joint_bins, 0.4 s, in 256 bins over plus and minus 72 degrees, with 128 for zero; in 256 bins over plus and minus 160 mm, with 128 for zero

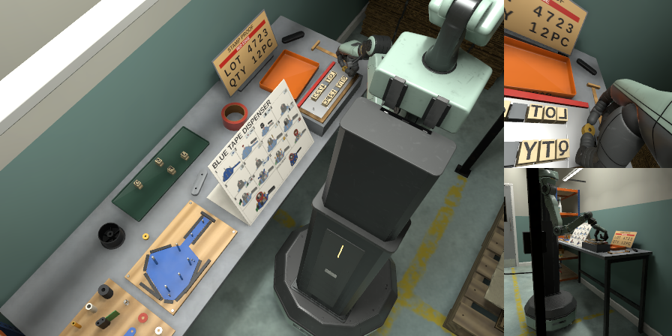R joints -33 12 109 15 -86 -21, 490 352 940, 0 0 -100, 53 85 0, 6, tips 22 38 128, 24 74 130, 8 52 85, -13 49 75. Torso joints 707. Base. Camera -706 -65 2296, 40 30 -87, 57 -82 -2

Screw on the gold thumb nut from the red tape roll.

127 128 128 126 128 131 23 128 125 128 128 131 128 128 128 128 128 128 128 128 128 128 128
